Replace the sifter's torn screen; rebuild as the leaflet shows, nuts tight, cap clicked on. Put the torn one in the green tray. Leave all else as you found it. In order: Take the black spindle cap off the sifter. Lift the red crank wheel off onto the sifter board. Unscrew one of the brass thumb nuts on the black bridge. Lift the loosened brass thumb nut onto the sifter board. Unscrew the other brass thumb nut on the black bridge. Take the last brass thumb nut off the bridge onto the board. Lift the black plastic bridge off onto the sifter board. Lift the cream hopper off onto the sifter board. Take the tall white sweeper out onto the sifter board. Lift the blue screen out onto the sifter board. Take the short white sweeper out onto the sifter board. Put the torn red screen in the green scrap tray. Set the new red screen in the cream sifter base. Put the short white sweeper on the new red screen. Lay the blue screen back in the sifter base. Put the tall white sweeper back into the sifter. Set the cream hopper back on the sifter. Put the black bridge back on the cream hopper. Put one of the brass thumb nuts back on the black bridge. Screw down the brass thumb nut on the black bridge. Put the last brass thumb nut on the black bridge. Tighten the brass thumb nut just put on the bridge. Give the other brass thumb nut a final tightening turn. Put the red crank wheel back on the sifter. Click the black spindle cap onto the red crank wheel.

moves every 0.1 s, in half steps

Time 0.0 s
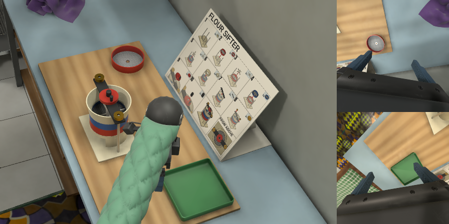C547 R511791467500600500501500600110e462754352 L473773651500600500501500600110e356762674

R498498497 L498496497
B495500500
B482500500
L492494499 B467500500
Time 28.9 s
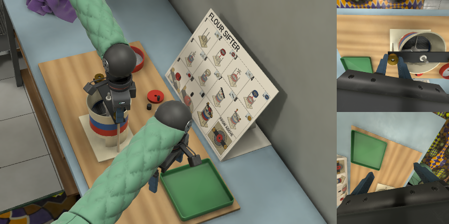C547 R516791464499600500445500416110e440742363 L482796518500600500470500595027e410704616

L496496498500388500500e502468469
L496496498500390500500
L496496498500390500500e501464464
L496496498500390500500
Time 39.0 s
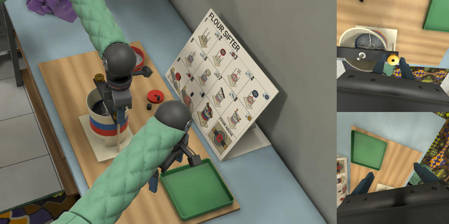C547 R516791464499600500445500416110e440742363 L482796519500600500528500404038e416730626

L498496497500500500462
hold
hold
hold
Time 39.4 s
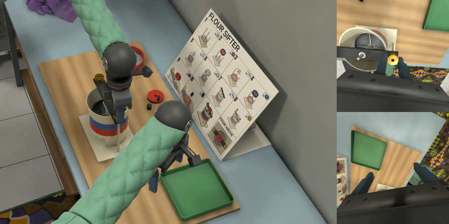C547 R516791464499600500445500416110e440742363 L482796518500600500527500404028e416730626

L497498500502494499500
L497498500502458499500
L497498500500414500500e506490488
L497498500500392500500
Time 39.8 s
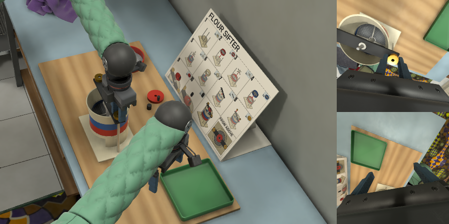C547 R516791464499600500445500416110e440742363 L482796518500600500564500423028e416728626

L497498500500388500500e505480484
L496496498500388500500
L496496498500386500500e506478481
L496496498501388502500
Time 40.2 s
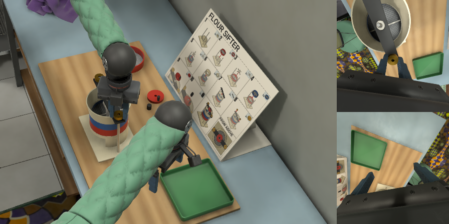C547 R516791464499600500445500416110e440742363 L482796518500600500599500486027e415723624

L496496498501388502500e507482482
L496496498500388500500
L496496498500390500500e506480481
L496496498501388502500e505474476
